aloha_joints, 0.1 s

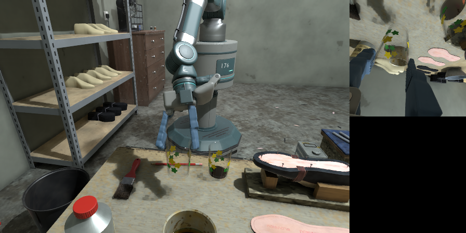R joints 50 78 53 57 20 -64, 635 -618 158, 59 -27 -76, 55 83 13, 72. Torso joints 16. Camera 976 -896 435, -76 50 -41, 55 83 -1
[0.877, 1.365, 0.924, 0.990, 0.341, -1.114, 0.79, 0.016]

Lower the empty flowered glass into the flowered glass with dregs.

[0.845, 1.226, 1.124, 1.120, 0.313, -1.246, 0.69, 0.016]
